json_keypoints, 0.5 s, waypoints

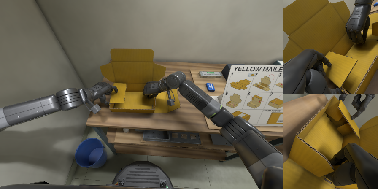R 500 -30 839, 26 3 -97, 5 100 4, 0, tips 16 40 124, 19 53 126, 5 51 124, -13 50 120, -27 52 109. L 445 171 906, 25 -20 -95, -82 47 -32, 38, tips 15 -11 124, 15 -84 126, 6 -43 74, -10 -40 66, -22 -39 59. Base. Head 2 50. Camera 75 4 1402, 62 2 -78, 3 -100 0
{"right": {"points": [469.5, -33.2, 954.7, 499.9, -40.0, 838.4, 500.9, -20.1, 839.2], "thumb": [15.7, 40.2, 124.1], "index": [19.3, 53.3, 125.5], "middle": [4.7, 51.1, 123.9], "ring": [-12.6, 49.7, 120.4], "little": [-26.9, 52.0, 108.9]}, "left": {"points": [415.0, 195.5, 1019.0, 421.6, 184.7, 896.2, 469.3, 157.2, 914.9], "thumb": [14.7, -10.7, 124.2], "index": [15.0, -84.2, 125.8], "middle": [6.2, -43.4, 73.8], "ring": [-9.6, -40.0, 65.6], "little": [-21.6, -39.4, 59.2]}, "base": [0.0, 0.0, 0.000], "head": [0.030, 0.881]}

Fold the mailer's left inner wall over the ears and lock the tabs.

{"right": {"points": [470.1, -33.4, 936.2, 498.7, -42.5, 819.5, 499.6, -22.6, 819.9], "thumb": [17.7, 61.8, 115.0], "index": [20.0, 39.2, 120.1], "middle": [4.9, 48.6, 123.1], "ring": [-11.9, 49.8, 120.2]}, "left": {"points": [437.0, 171.4, 1015.8, 431.3, 175.0, 895.0, 457.4, 158.2, 897.2], "thumb": [15.4, -32.2, 121.3], "index": [16.2, -62.3, 122.5], "middle": [6.2, -43.5, 68.5], "ring": [-9.5, -39.9, 60.3], "little": [-21.0, -39.5, 55.0]}, "base": [0.0, 0.1, 0.000]}
